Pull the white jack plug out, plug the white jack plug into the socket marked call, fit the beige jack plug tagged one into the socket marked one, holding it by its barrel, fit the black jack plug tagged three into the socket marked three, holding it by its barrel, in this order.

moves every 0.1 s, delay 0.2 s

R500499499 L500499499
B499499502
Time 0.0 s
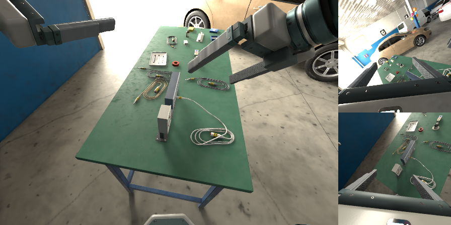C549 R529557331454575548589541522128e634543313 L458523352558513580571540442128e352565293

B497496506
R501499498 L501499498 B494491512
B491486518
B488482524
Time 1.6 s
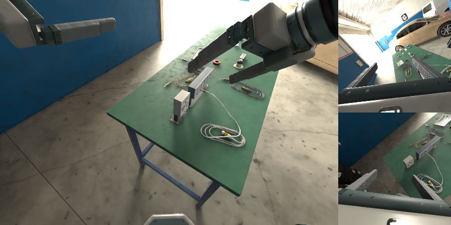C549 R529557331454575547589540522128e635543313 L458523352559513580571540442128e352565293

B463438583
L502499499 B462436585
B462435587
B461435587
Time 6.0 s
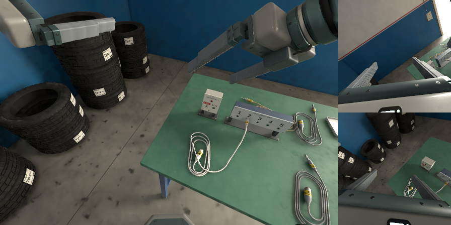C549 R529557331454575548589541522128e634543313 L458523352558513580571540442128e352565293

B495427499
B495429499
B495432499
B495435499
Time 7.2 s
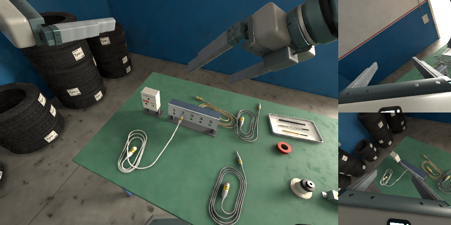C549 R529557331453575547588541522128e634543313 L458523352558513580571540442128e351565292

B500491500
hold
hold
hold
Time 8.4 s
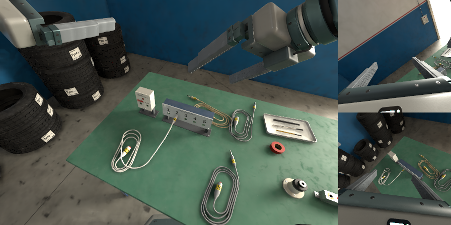C549 R529557331454575547589540523128e635543313 L458524352558514580571540442110e352565293

R531527535497485481500 L530540531484490504460
R536531541498483478500 L532547531482488505463
R538532543499482476500 L533552526480488506500
R540533545500482474500 L532555519479488506500
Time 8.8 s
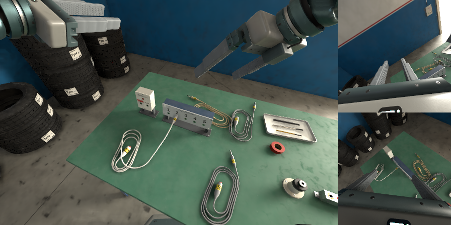C549 R537565342463585538590524536128e636549312 L466536362549529582575533443034e364565308

R540532545501483474500e493505506 L531558512478488505500
R535528541502485477500e496496503 L530561504478489505500
R529522534502488481500e500492501 L529564498478489504500e543501528
R521515524502492486500 L529566490478490504500e536495522
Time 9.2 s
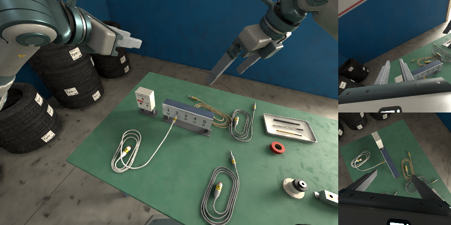C549 R550576356480593532584499554128e635552313 L477555367537551578581524446034e381565322

R515509516502495490500 L528567484478491504500e528488517
R509505509502497494500 L527567480478492503500e525488514
R505502505 L526567479478492503500e528495514
R502501502 L525567478477492503500e531509514
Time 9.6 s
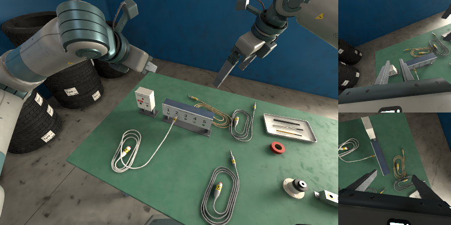C549 R556581363490594532579488560128e635550313 L486577364526570566585515450034e392563329

R500500501501500499500 L527567478477493502500e531514513
L526567479478494502500e528515510
L525568481480495501500e526521507
L523568486482496501500
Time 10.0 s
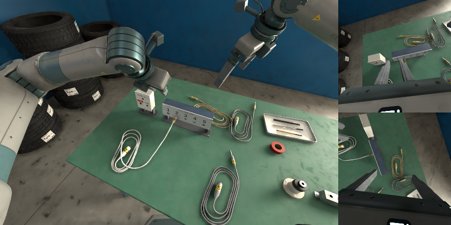C549 R557581364491594532578486561128e635550313 L495599357519586548589506455034e402564333

L521567492485497501500
L517560499490498500500
L512550504
L508536506498499499500
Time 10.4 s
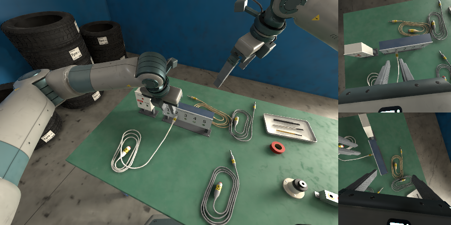C549 R557581364492594533578486561128e635550313 L503621354515593532591499458034e409575334

L504523505
L502514503
L500508502
hold
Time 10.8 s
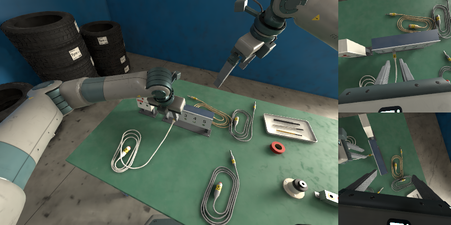C549 R557580364492594533578486561128e635550313 L505631356516594530591498459034e411581333

hold
hold
hold
hold
hold
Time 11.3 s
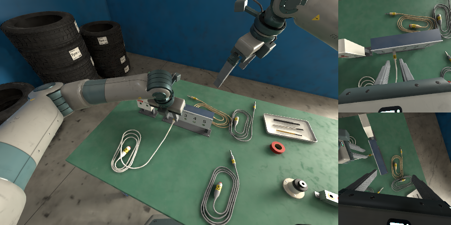C549 R557581364492594533578486561128e635550313 L505632357516594531591498459034e411582333

R498498498 L499498498
hold
R498497497
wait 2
R499499499
hold
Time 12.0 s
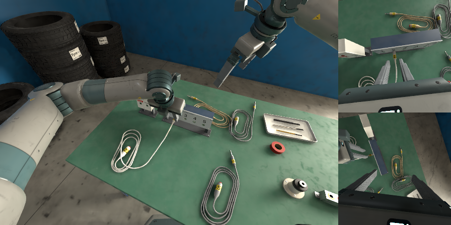C549 R556580364492594533578486561128e634549313 L505632356516594531591498459034e411582333

L500502501
L504510508
L507519513
L508526517
L507527515
L505524511
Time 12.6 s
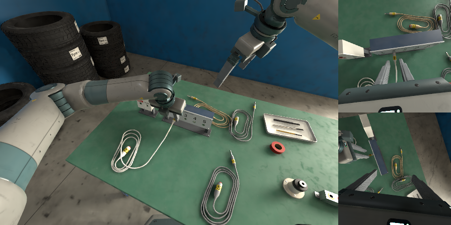C549 R556580364492594533578486561128e634549313 L507636359516594530591498459034e412585333

L503517507
L502511504501500500500
L501506501
L500503500
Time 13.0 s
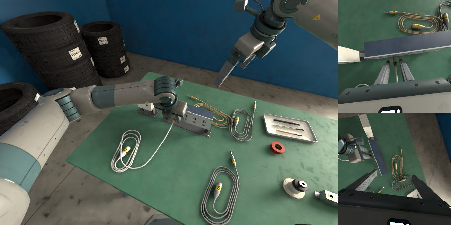C549 R556580364492594533578486561128e634549313 L508643363516594530591498459034e414588332

hold
hold
L499499499500500500466
hold
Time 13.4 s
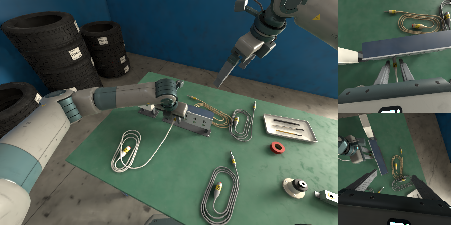C549 R556580364492594533578486561128e634549313 L509645364516594531591498459034e414589332

L499499499
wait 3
L496499494
L494499488
L490499480
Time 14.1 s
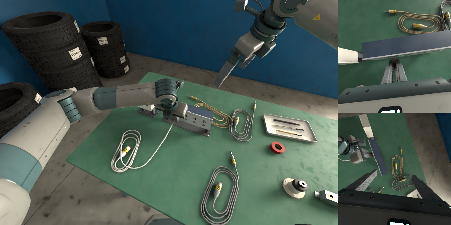C549 R556580364492594533578486561128e634549313 L509645364516594531591498459011e414589332

L487499472
L482499465e484501494
L477499464
L468498474500500501500
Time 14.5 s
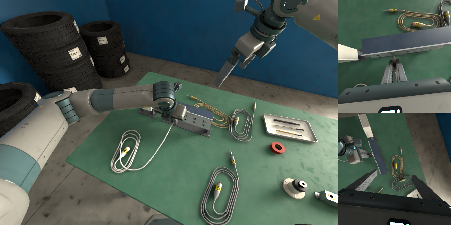C549 R556580363491594533578486561128e634549312 L506645358516594531591498459011e410590330

L460499485
L449498501500500502500
L442498512500500502500
L437497520501500503500
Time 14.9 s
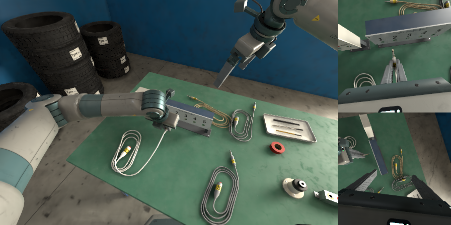C549 R556581364492594533578486561128e634550313 L496645351515594532591499459011e399590326

L435497524501500503500
L434497526501500503500e450483474
L435497527501500503500e454482474
L441497529e462483477
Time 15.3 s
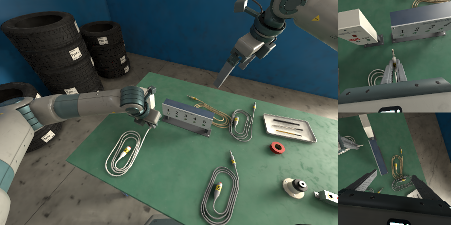C549 R557581364492594533578486561128e635550313 L476644358512594532591502459011e383585319

L451497529501500502500
L468498528501500502500
L484498525
L496498520
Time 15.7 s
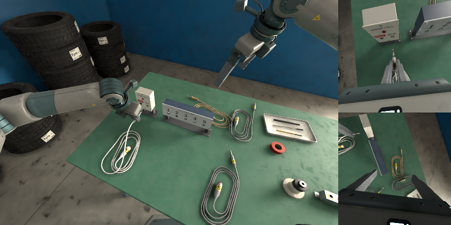C549 R557580364492594533578486561128e635550313 L458644367510594533591504459011e372580312

L502498514
L503498508501500500500
L502499504
L501499502
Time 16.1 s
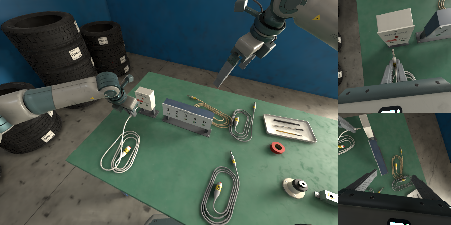C549 R557580364492594533578486561128e635550313 L456643374509594533591506459011e374580313

hold
hold
hold
hold
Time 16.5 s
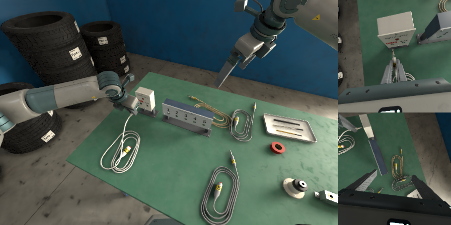C549 R557580364492594533578486561128e635550313 L456643375509594534591506459011e374580314

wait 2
L501500500
L502500502
L503500504
L503499505
L503499505
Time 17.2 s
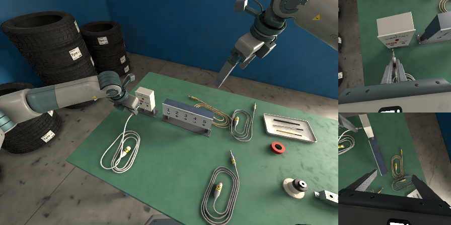C549 R557580364492594533578486561128e635550313 L457644376509594534591506459011e375580314

L503499505
L503499505
L503499505
L503499505
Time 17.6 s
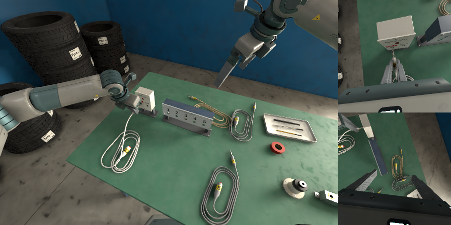C549 R557580364492594533578486561128e635550313 L458644378509594534591506459011e376580315

L503499505
L503499505
L503499506
L503499506
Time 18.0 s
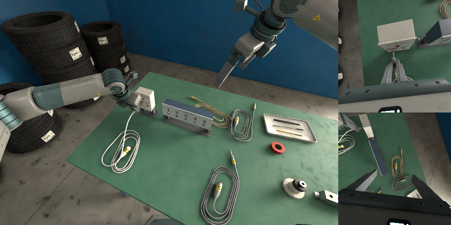C549 R557580364492594533578486561128e635550313 L459644380509594534591506459011e378580317

L503499506
L503499506501501500500
L503500507
L504500507
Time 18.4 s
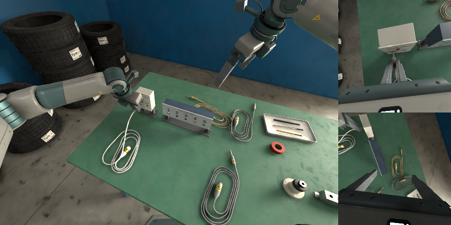C549 R557580364492594533578486561128e635550313 L460644382509594533591506459011e379580318

L504500506
L504500507501500499500
L504500508
L505500510
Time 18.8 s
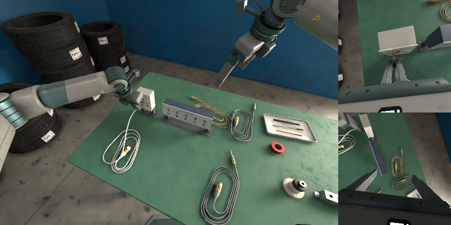C549 R557580364492594533578486561128e635550313 L460644384509594534591506459011e380580319

L505500511
L505500510502500500500
L504500509
hold
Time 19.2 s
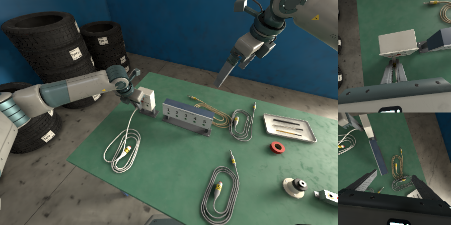C549 R557580364492594533578486561128e635550313 L461644386510594534591505459011e382581320

hold
hold
hold
L501499502
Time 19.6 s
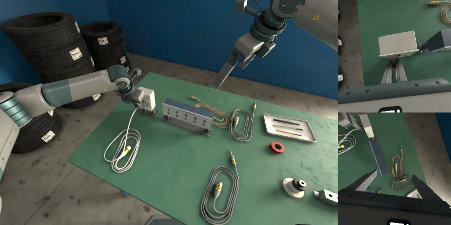C549 R557580364492594533578486561128e635550314 L462644386509594534591506459011e382581321

L499499497500500500500
L498499496
hold
L499499496
hold
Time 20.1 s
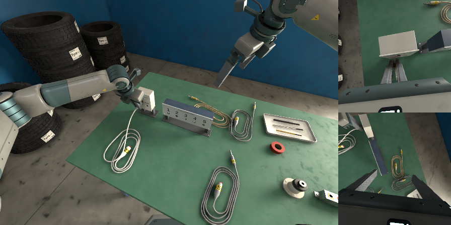C549 R556581364492594532578486561128e635550313 L461644385509594534591506459011e381580319

hold
hold
L499499498
L499499498500500500500
hold
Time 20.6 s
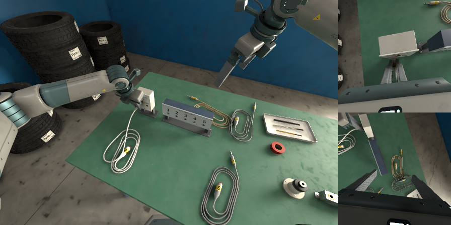C549 R556580364492594533578486561128e635549312 L461644385509593534591506459011e381580319

hold
R497508508500498500460 L499499498500500500523
R496518518501496499460 L498497497
R494530530501494497460 L496487490
